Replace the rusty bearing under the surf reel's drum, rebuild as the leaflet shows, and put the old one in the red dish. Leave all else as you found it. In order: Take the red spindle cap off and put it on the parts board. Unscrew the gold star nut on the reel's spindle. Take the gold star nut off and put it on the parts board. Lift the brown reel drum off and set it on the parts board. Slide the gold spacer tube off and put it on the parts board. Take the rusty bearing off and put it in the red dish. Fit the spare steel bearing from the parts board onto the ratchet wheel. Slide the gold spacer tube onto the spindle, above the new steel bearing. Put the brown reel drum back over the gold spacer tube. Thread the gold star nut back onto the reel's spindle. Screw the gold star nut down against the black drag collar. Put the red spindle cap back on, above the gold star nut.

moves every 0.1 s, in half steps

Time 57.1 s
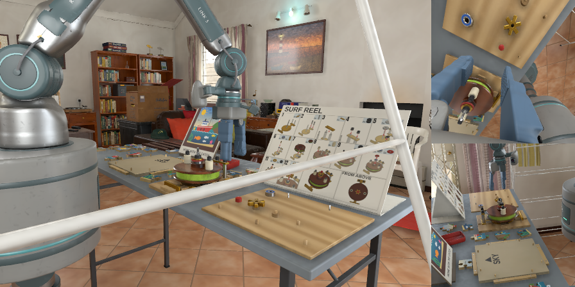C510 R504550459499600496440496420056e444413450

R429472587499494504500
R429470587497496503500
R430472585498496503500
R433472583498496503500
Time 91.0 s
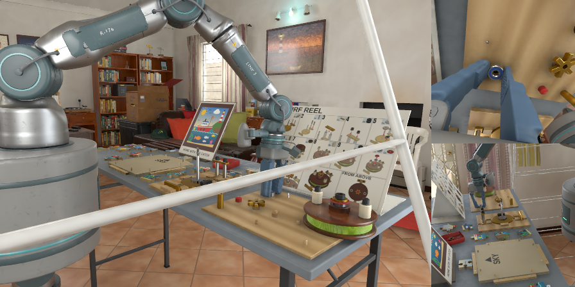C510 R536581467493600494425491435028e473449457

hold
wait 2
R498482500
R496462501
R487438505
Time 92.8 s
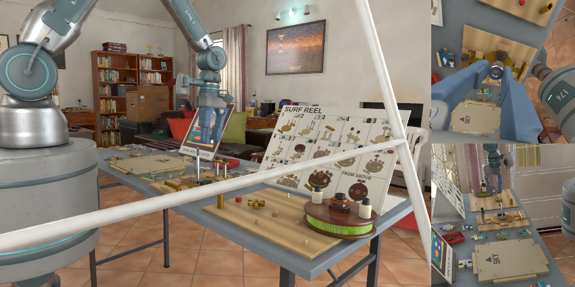C510 R490545489494600494425492435028e434410464

R448486523
R469506514
R484516506
R494514501
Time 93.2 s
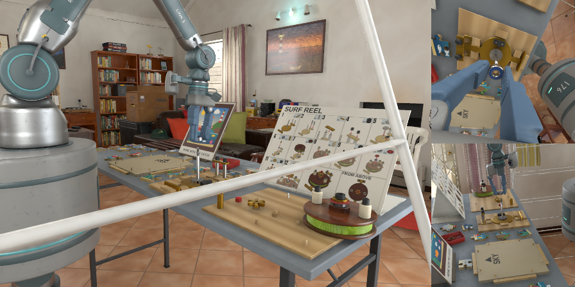C510 R481544493493600494425491435028e431408465

hold
hold
hold
hold
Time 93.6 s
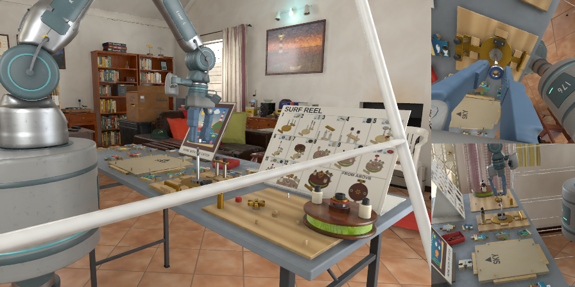C510 R481545493493600494425491435028e431409465

hold
R500498500
R500498498
hold
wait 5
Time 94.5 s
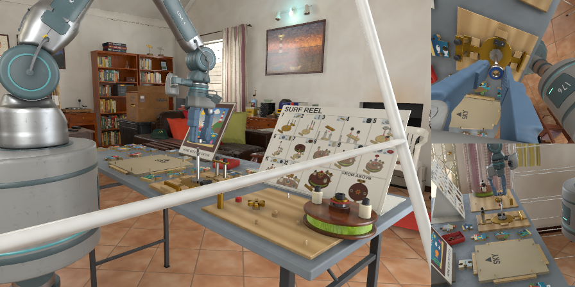C510 R481545493493600494425491435028e431409465

R498508500
R498520500
R498526500
R498526500
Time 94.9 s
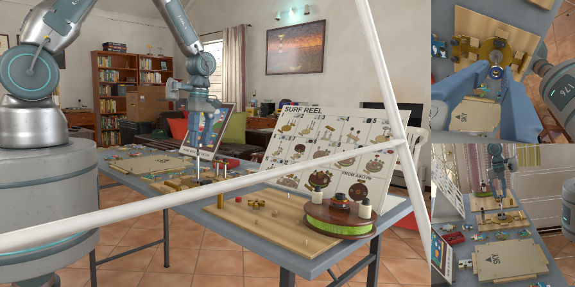C510 R481549493493600494425491435028e433410467

R498530500
R498538498
R498552498
R498562500
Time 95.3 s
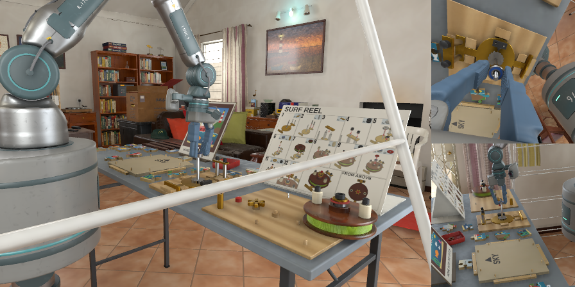C510 R481559493493600494425491435028e438414469

R500568500
R500568500
R500560498
R500548500
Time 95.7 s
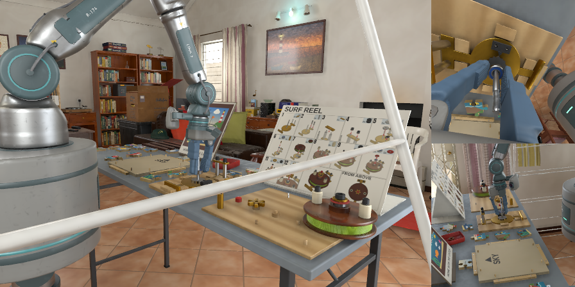C510 R481572493493600494425491435028e446423474

R500532500
R500520500
hold
hold
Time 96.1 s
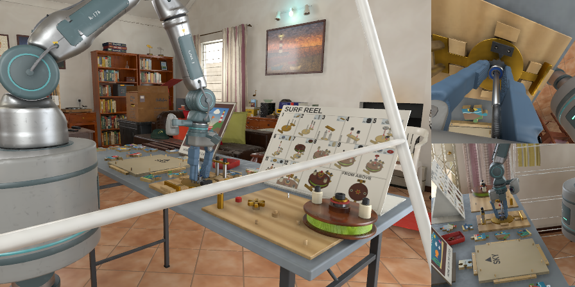C510 R481576493493600494425491435028e449426476

hold
R500500498500500500512
hold
hold
hold
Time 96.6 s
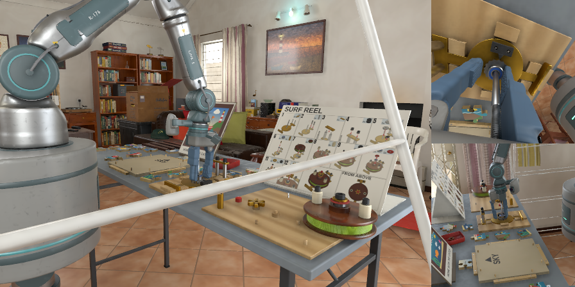C510 R481576493493600494425491435040e449426476

R498492500
R497480497
R497454497
R497426497
